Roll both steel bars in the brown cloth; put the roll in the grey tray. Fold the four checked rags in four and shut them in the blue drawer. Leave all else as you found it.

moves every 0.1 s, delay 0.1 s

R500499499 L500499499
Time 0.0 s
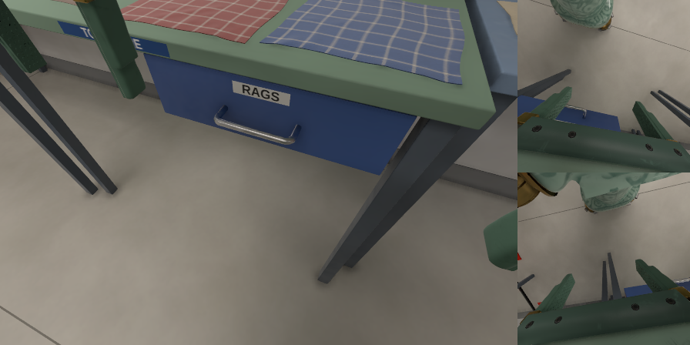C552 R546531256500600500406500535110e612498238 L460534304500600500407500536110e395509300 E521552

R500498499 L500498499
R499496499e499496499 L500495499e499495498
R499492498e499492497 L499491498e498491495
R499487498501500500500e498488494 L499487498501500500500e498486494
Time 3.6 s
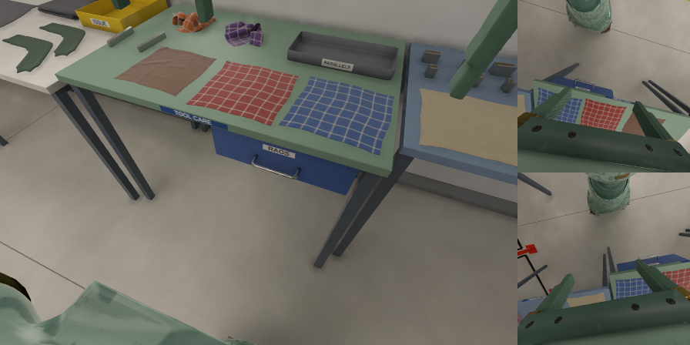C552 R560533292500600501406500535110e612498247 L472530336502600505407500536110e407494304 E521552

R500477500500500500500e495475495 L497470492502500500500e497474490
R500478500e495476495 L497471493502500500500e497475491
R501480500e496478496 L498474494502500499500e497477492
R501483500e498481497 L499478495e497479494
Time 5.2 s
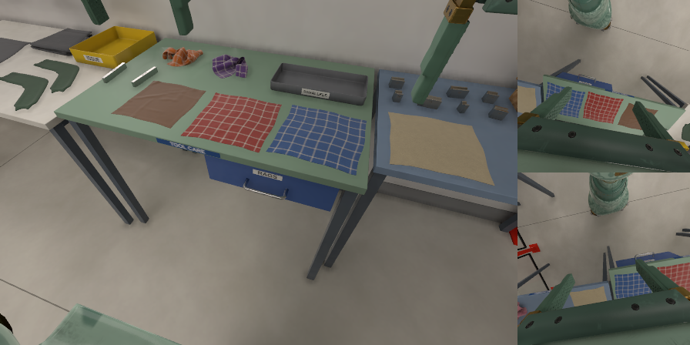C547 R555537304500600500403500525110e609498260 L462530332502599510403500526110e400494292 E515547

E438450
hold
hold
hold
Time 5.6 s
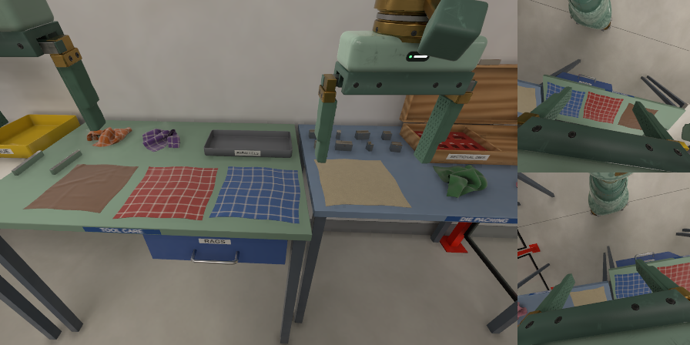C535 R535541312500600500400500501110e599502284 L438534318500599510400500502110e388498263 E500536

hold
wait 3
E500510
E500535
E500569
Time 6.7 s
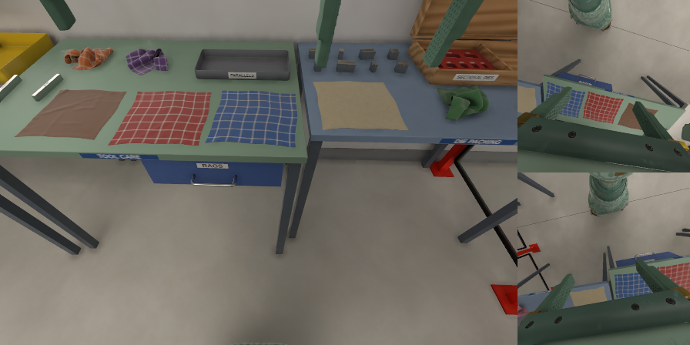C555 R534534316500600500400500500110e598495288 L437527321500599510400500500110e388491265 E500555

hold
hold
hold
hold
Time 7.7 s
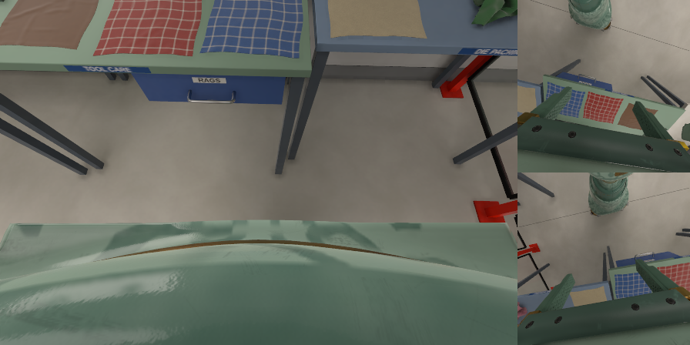C568 R534530320499600500400499500110e598492292 L437523324500599510400500500110e388487269 E500569

B506510500
B509514499
B511517499
B512520499
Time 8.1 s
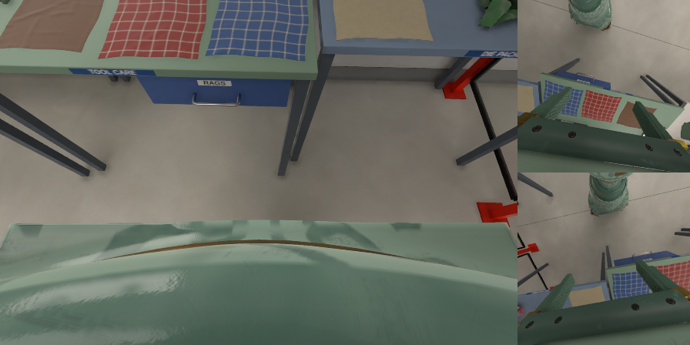C568 R534530320499600500400499500110e599492292 L437523324500599510400500500110e388487268 E500569

B514524500
B516527499
B518529499
B520532499
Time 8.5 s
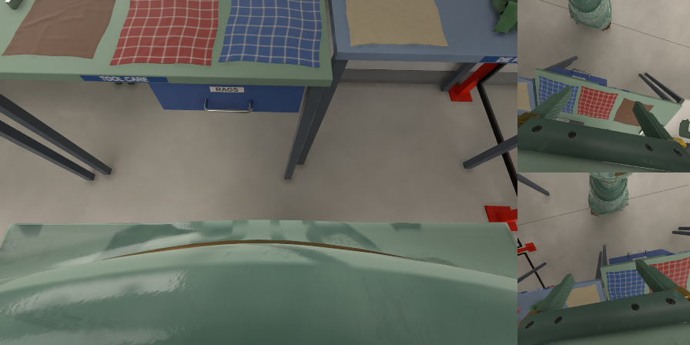C568 R534530320500600500400500500110e599492292 L437523324500599510400500500110e389487268 E500569

B522535499
B523537499
B524540499
B525542499
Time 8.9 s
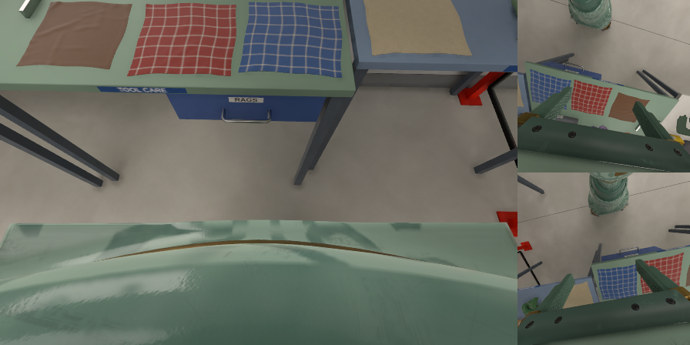C568 R534530320499600500400499500110e600492291 L437523324500599510400500500110e390487268 E500569

B526543498
B527545498
B529546499
B529547499
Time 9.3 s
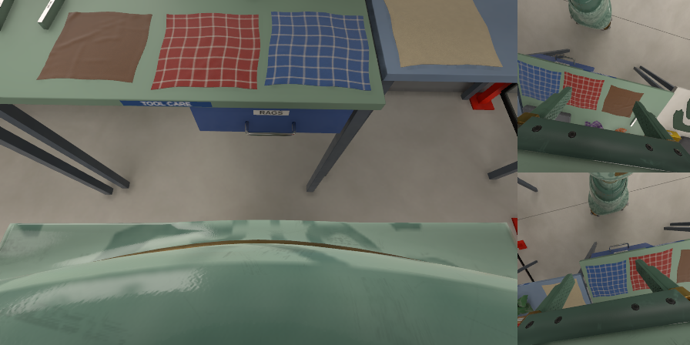C568 R534530320499600500400499500110e600492291 L437523324500599510400500500110e390487267 E500569

B530549499
B530550498
B530550498
B531550498
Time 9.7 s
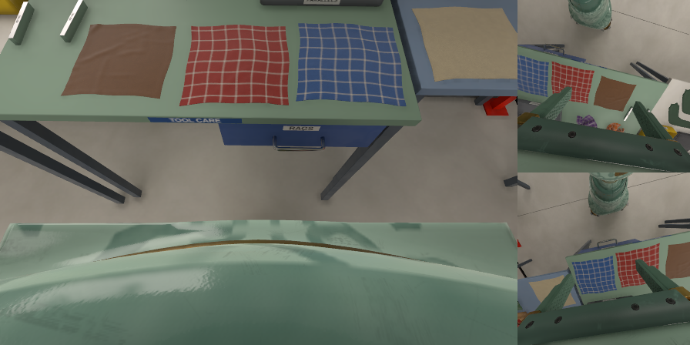C568 R534530320500600500400500500110e601492291 L437523324500599510400500500110e390487267 E500569

B531550499
B530549499
B530549498
B530549498
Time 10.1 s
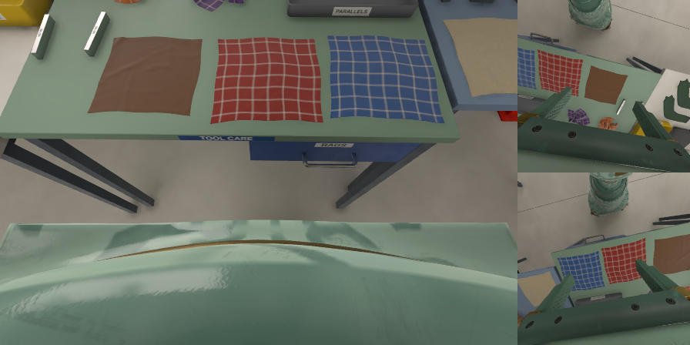C568 R534530320500600500400500500110e601492291 L437523324500599510400500500110e390487267 E500569

B529548499
B528546499
B528545499
B527544498
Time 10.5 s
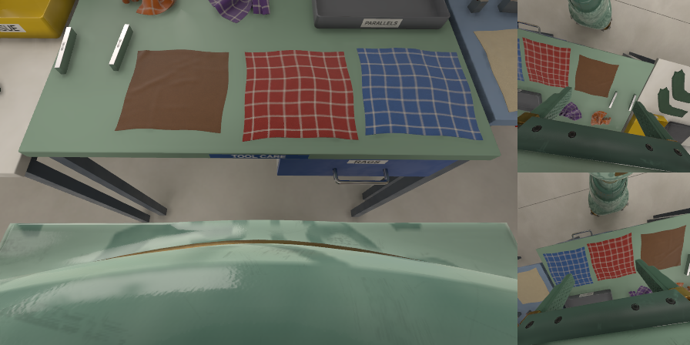C568 R534530320500600500400500500110e601492291 L437523324500599510400500500110e390487267 E500569

B525541498
B524539499
B523537499
B522535499
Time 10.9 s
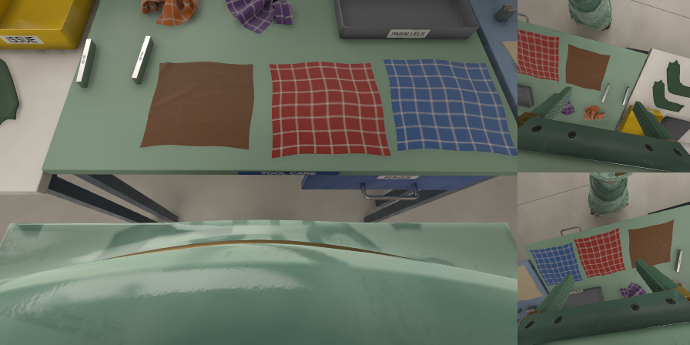C568 R534530320500600500400500500110e600492291 L437523324500599510400500500110e390487268 E500569

B520533499
B518530499
B516527499
B514524499
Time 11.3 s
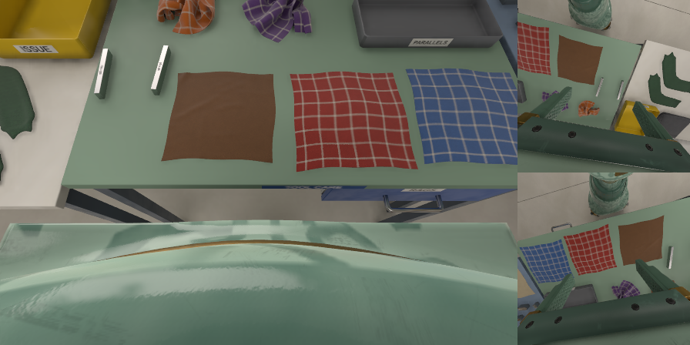C568 R534530320500600500400500500110e600492291 L437523324500599510400500500110e389487268 E500569

B513521500
B511517500
B509514499
B506511499
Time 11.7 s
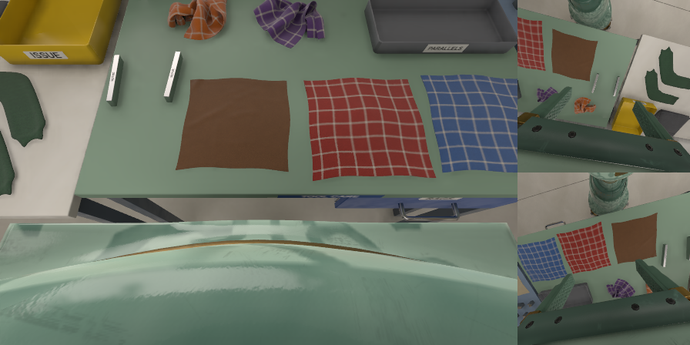C568 R534530320500600500400500500110e599492291 L437523324500600510400500500110e389487268 E500569

B504508500
hold
hold
hold
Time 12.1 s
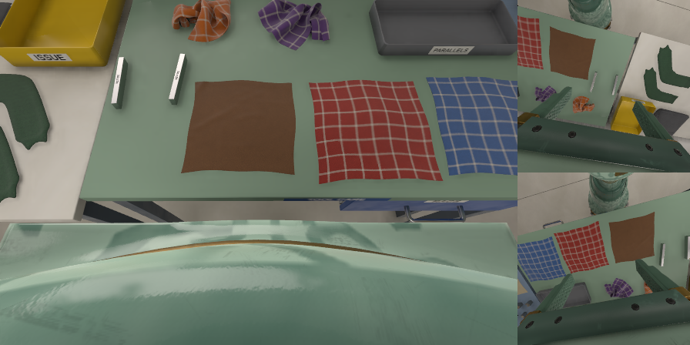C568 R534530320500600500400500500110e598492292 L437523324500599510400500500110e388487269 E500569

E501498
E508482
E518455
E527430
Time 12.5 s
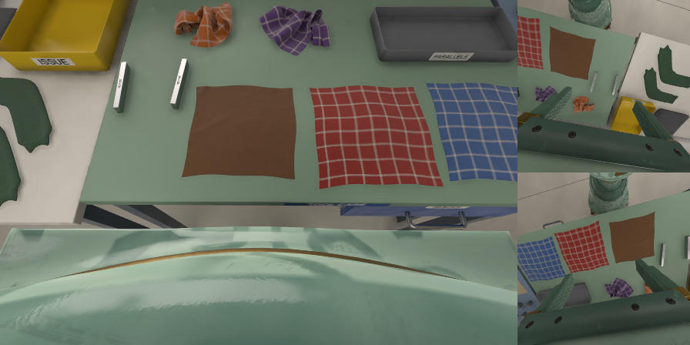C566 R535531319500600500400500501110e599492290 L439524325500599510400500502110e388488270 E501567

E530422
E524438
hold
hold
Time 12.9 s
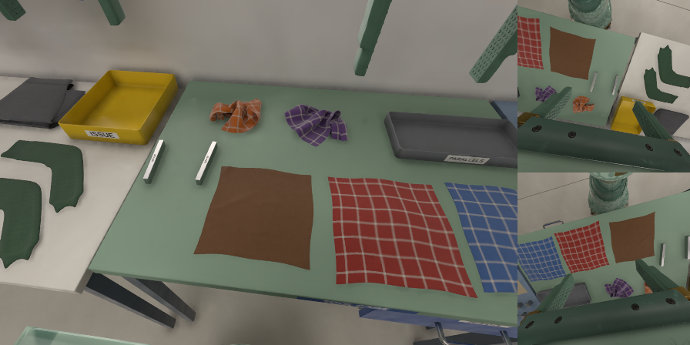C550 R545536310500600500401500513110e604497274 L449529327501599510401500513110e393493279 E507550

hold
hold
hold
hold
L500501500500500500460
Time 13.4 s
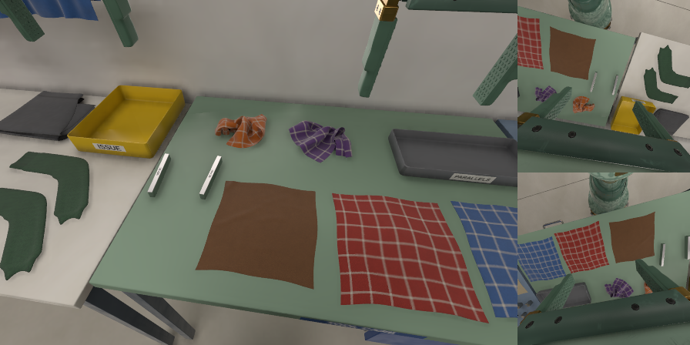C548 R546536309500600500401500514110e605498273 L450529327501599510401500515110e394493280 E508548

L498509504500500500460
L495519509501499500460
L492531514501499500475
L491538517501499500500
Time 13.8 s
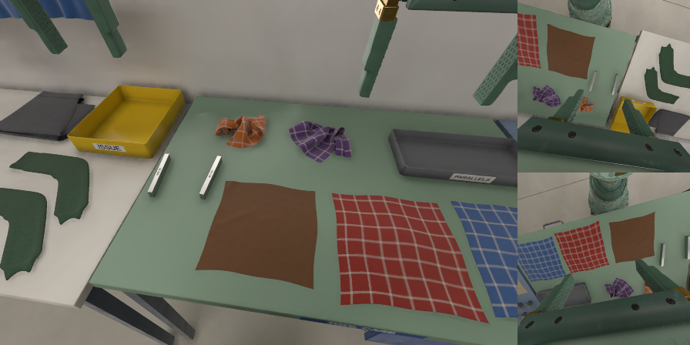C548 R546536309500600500401500514110e605498273 L449535330501599511401500514070e392495281 E508548

L490541519
L490541519501499500500
L491541519502498500500
L491542519
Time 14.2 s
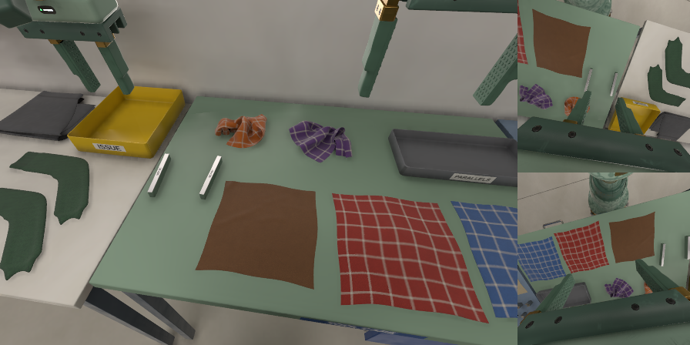C548 R546536309500600500401500514110e605498272 L445553338501599511401499512045e389504285 E508548

L490542519501499499500
L490541519501499499500
L490541519502499500500
L490541519502499500500
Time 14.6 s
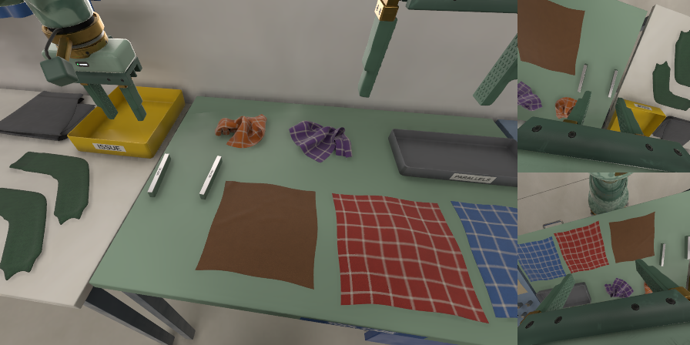C548 R546536309500600500401500514110e605498272 L441571346501599513401500511045e388513289 E508548

L491541519502498500500
L490541520
L490541519501499500500
L490541519502499500500
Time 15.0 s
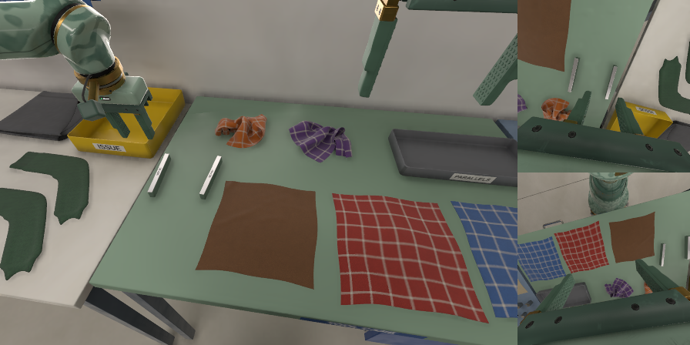C548 R546536309500600500401500514110e605498272 L437589354501599514400500509045e388521293 E508548

L491541520e506516510
L491541520502499500500
L491541520502498500500
L490540518
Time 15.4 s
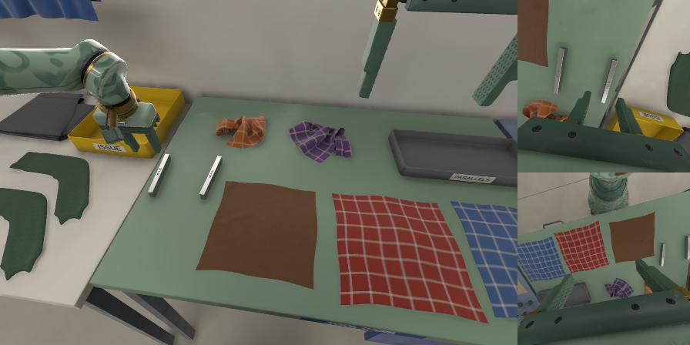C548 R546537309500600500401500514110e605498273 L433607363501599515400500507045e391529298 E508548

L492531515
L495521511502499499500
L498510506
L499503501501500500500
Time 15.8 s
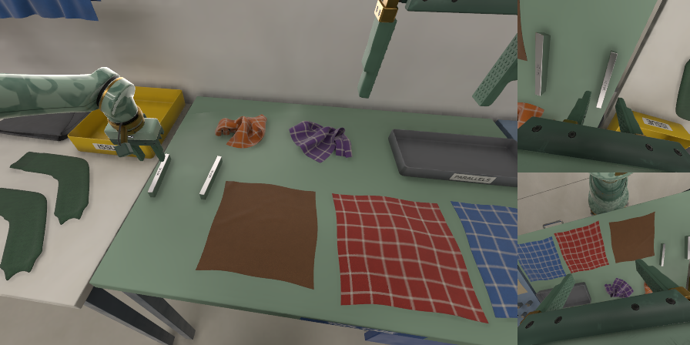C548 R546537309500600500401500514110e605498272 L430620368501599517400500506045e395536301 E508548

hold
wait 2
L500499500
L500498500
hold
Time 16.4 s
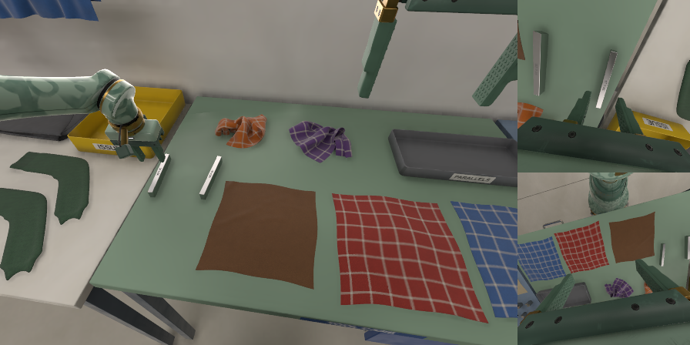C548 R546537309500600500401500514110e605498273 L430620368501599517400500506045e395537302 E508548

hold
hold
L500510500
L500521500
L500527500
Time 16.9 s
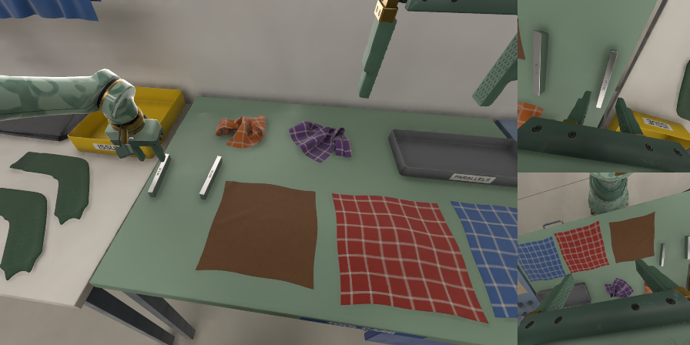C548 R546537309500600500401500514110e605498273 L430621369501598517400500506045e395538302 E508548

L500526500
L501526500
L501523500
L500514500
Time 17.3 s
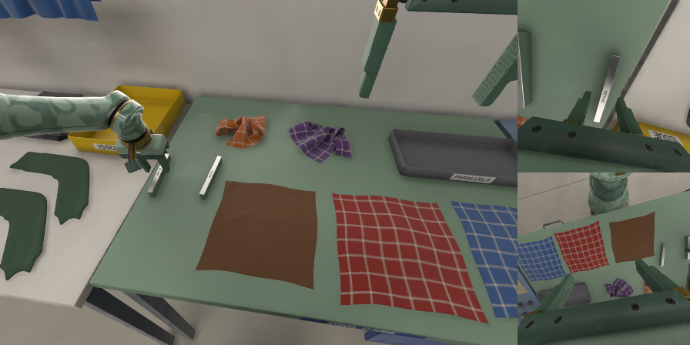C548 R546537309500600500401500514110e605498273 L430633369501599517400500506045e398544304 E508548

hold
L500500499
hold
L500500500500500500460
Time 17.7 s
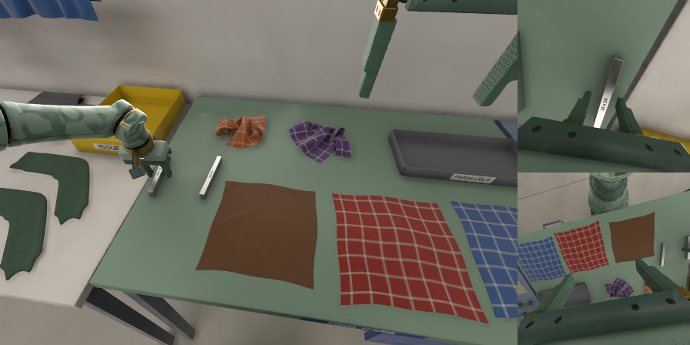C548 R546537309500600500401500514110e605498273 L430637369501599517400500506045e398546304 E508548

L499500500500500500460
L500499500500500500460
L500499499
hold
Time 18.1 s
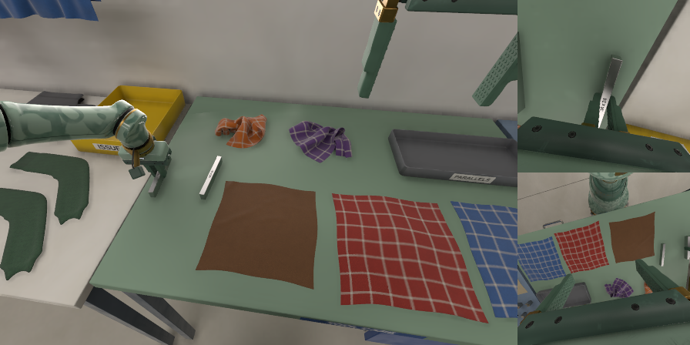C548 R546537309500600500401500514110e605498273 L430637369501599517400500506014e399546304 E508548

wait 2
L501493499
L503487499
L512483500501501500500
L524483499501503500500
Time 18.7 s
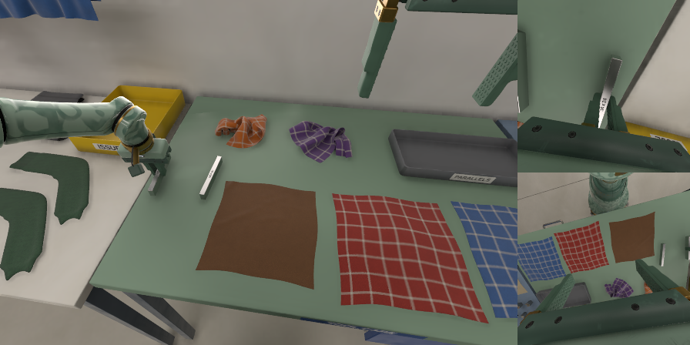C548 R546537309500600500401500514110e605498272 L431634368501599517400500506014e398545304 E508548

L535488499500505500500
L541494499500506500500
L543498499500507500500
L541499498500507500500
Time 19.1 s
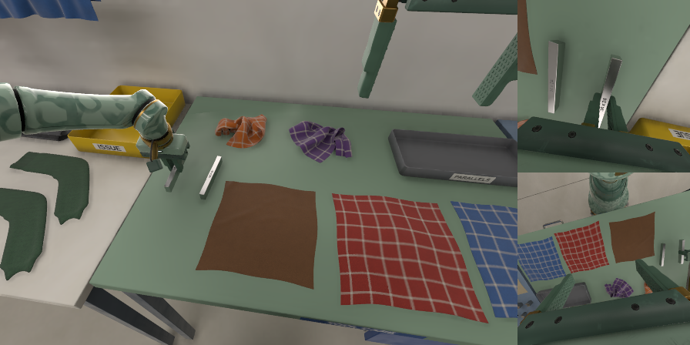C548 R546537309500600500401500514110e605498272 L446630368502598517401500513014e403543307 E508548

L533502498500505500500
L523506499501503500500
L512509500501502500500
L505510499
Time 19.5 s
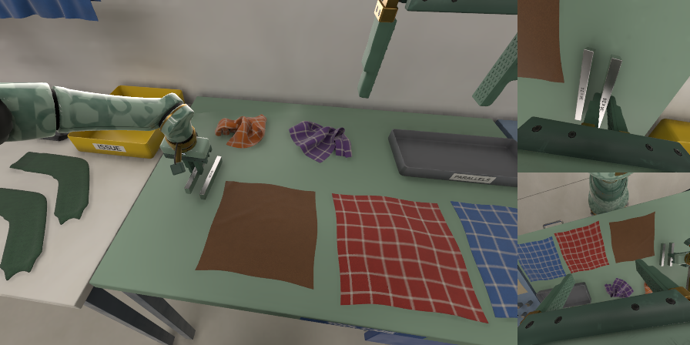C548 R546537309500600500401500514110e605498272 L458633368503598517402500520014e412544311 E508548

L501509499
L500505500
hold
L500499499
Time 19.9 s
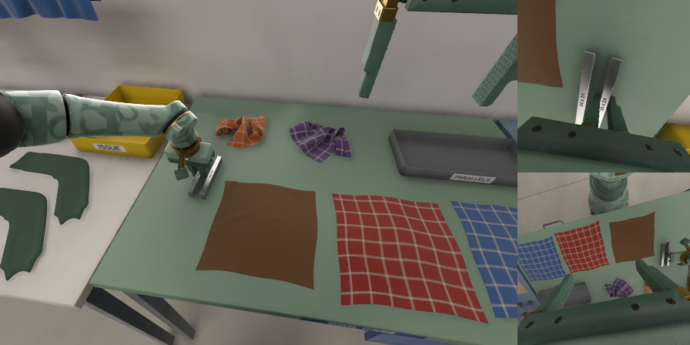C548 R546537309500600500401500514110e605498272 L459637368503598517402500521014e414547312 E508548

hold
hold
L499499499500500500510
L499499500500500500508
hold
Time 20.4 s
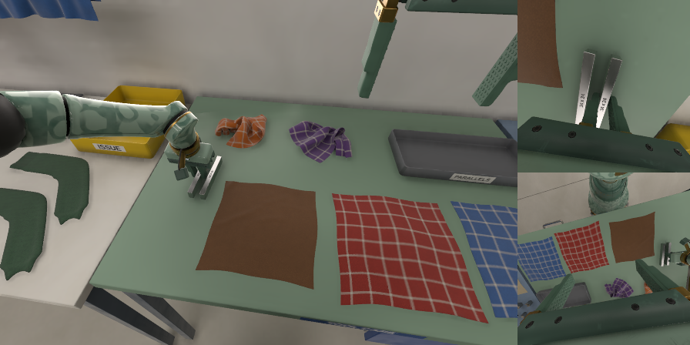C548 R546537309500600500401500514110e605498272 L459637368503598517402500521024e414547312 E508548

L500500499
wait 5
L500500499
hold
hold
hold
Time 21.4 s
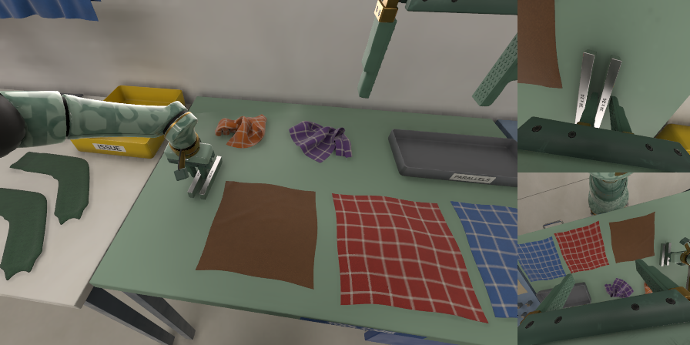C548 R546537309500600500401500514110e605498273 L459637368503598517402500521022e414547312 E508548

L500493500
L500486500
L500482499
L500484499
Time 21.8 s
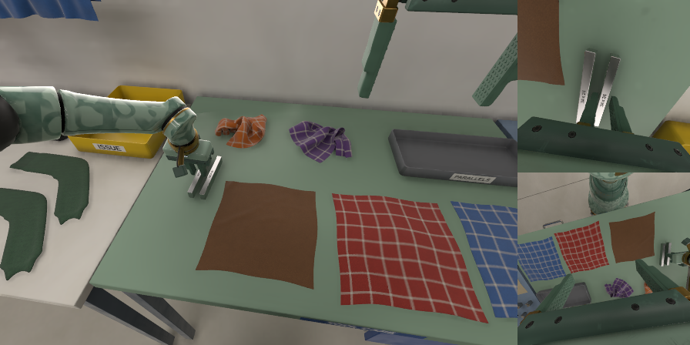C548 R546537309500600500401500514110e605498273 L459633368503598517402500521022e413545312 E508548

L500490500
L500496500499500500500
hold
hold
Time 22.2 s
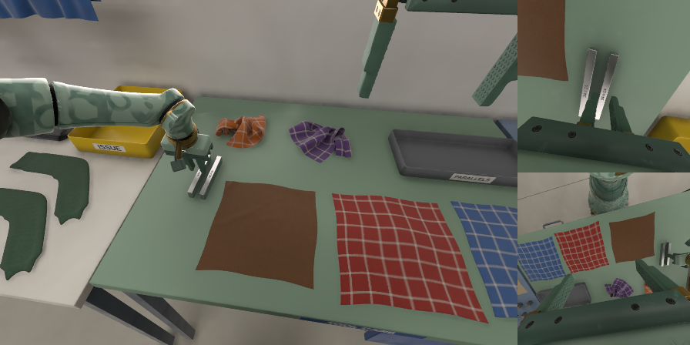C548 R546537309500600500401500514110e605498273 L459630368503599517402500521022e412543312 E508548

L504499498500500499540
L508499498500501499540
L510499498501501500536
L509499498
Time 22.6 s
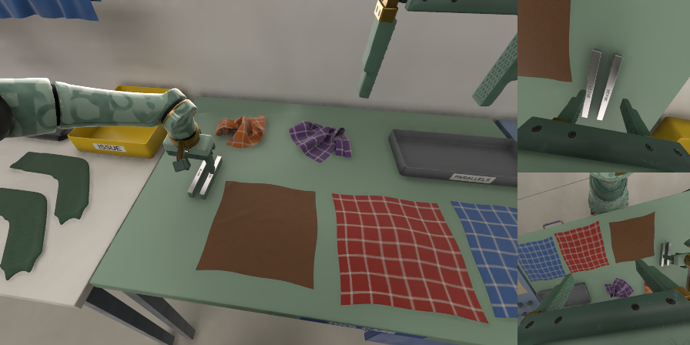C548 R546537309500600500401500514110e605498273 L461630368504599517402501521062e413543312 E508548

L506499498
hold
hold
hold
hold
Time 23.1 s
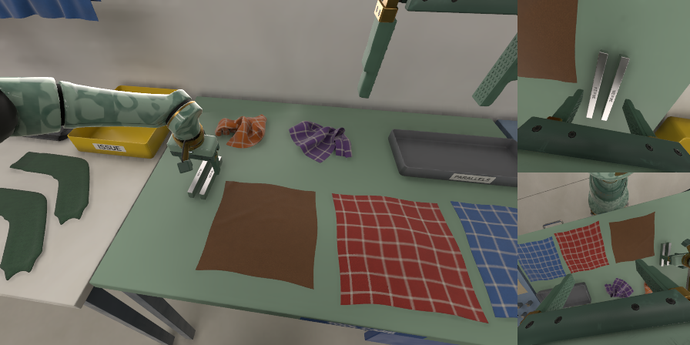C548 R546537309500600500401500514110e605498273 L463629367504598517402500522072e414543312 E508548

hold
L500507499
L500514499
L500518500499499500500
L500517500
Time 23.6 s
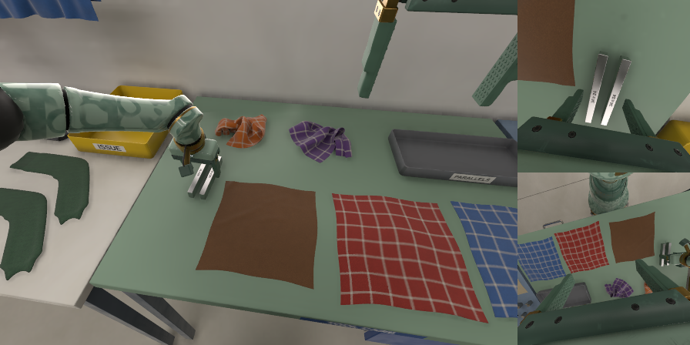C548 R546537309500600500401500514110e605498273 L463633367504598517402500521072e415545312 E508548

L500510500
hold
hold
L500499499500500500497
hold
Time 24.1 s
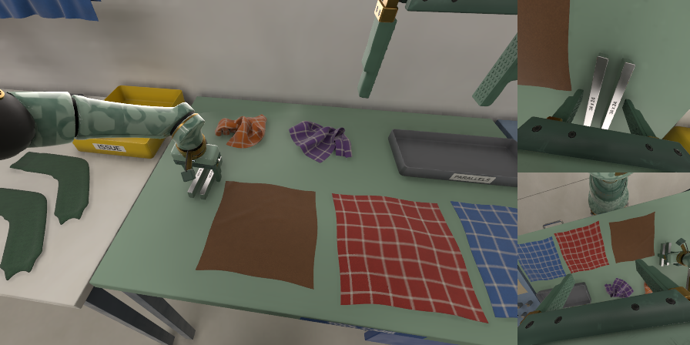C548 R546537309500600500401500514110e605498273 L463637367504599516402500521072e416548313 E508548

hold
L500499500500500500497
hold
L500500500500500500497
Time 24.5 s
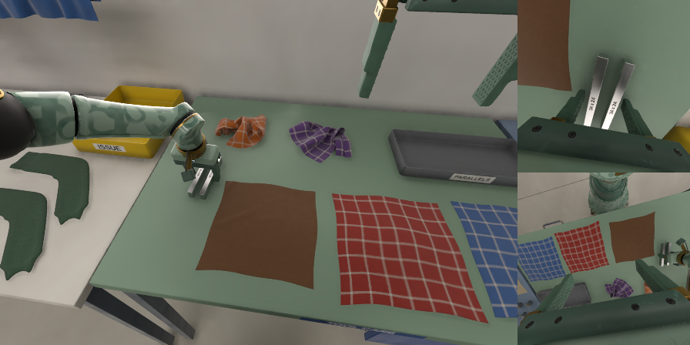C548 R546537309500600500401500514110e605498273 L463637367504599516402500521066e416548313 E508548

hold
L500500499500500500497
L500499499
L499499500500500500497
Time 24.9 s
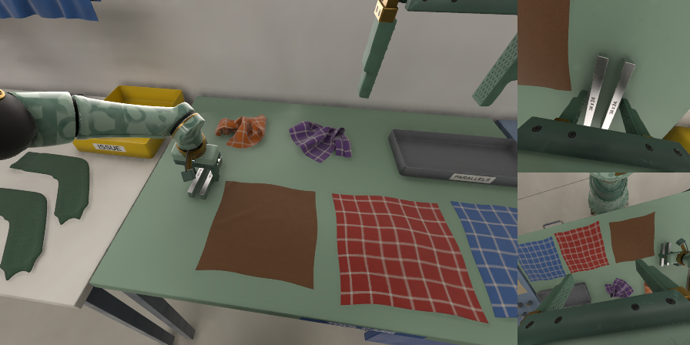C548 R546537309500600500401500514110e605498273 L463637367504599516402500521060e416548313 E508548

hold
L500500499500500500497
hold
L500499499501500500497
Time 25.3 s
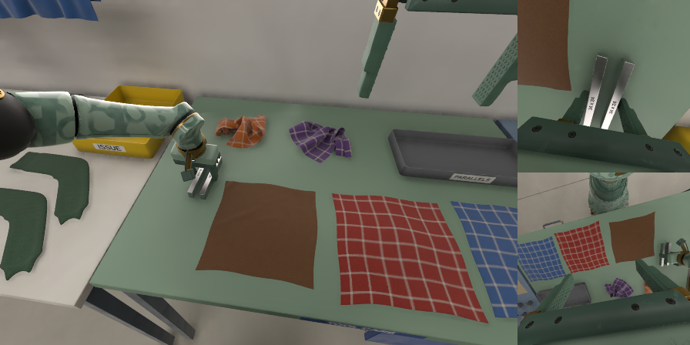C548 R546537309500600500401500514110e605498273 L463637367504599516402500521054e416548313 E508548

L500499500
L500499500500500500497
hold
L500500500500500500497
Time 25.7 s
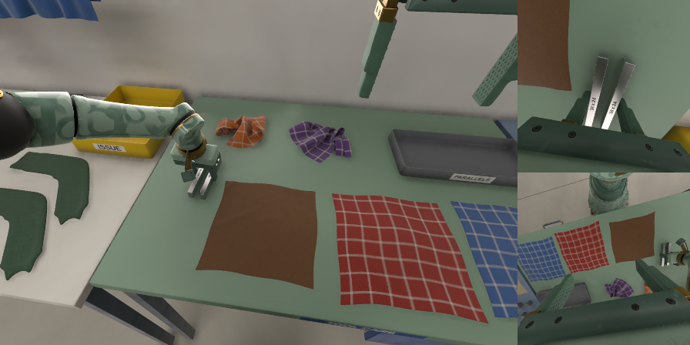C548 R546537309500600500401500514110e605498273 L463637367504599517402500521048e416548313 E508548

hold
L500500499500500500497
L500499499
L500499500500500500497
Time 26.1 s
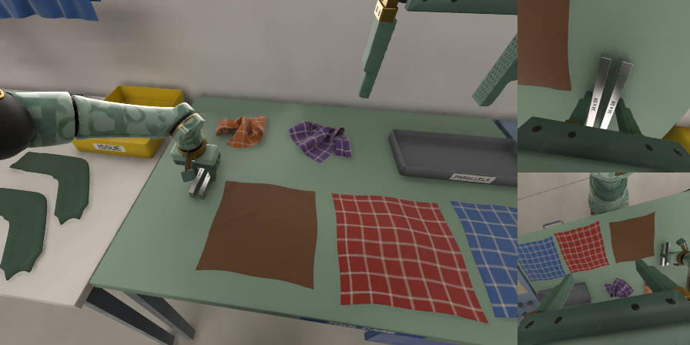C548 R546537309500600500401500514110e605498273 L463637367504599517402500521042e416548313 E508548

L500499500
L500499499500500500497
hold
L500500500500500500497
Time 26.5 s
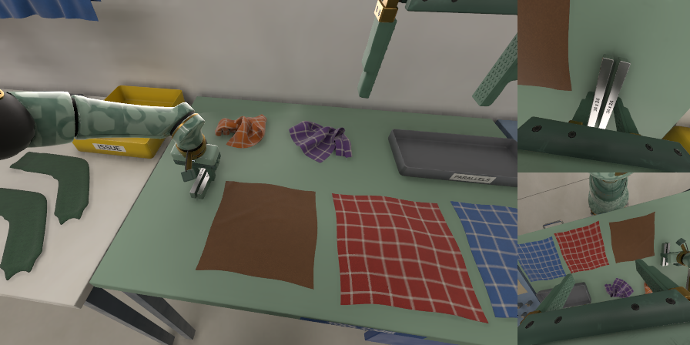C548 R546537309500600500401500514110e605498273 L463637367504599517402500521036e416548313 E508548

L500500500
L500500500500500500497
hold
L500499499500500500497
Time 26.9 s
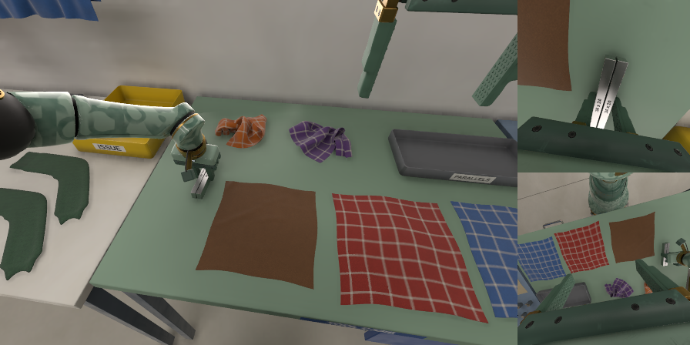C548 R546537309500600500401500514110e605498273 L463637367504599516402500521030e416548313 E508548

hold
L500499499500500500497
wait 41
L500499499500500500472
hold
